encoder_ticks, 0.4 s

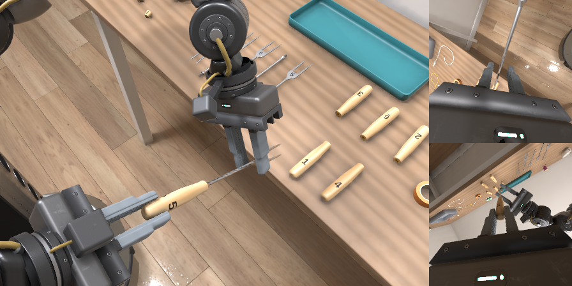R joints 106 -13 -101 74 -14 18 -60, 461 335 226, -12 87 -47, -96 1 27, 19. L joints 13 106 -9 125 -56 3 -124, 436 504 135, 50 -11 -86, -83 -35 -43, 30. Torso joints 654. Camera 673 309 664, -47 27 -84, 56 82 -5
3253,1895,896,2885,1885,2255,1368,19,2198,3255,1941,3468,1416,2085,640,30,654

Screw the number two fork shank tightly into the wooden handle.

3252,1897,896,2888,1886,2253,1368,0,2197,3255,1942,3469,1416,2085,641,0,654
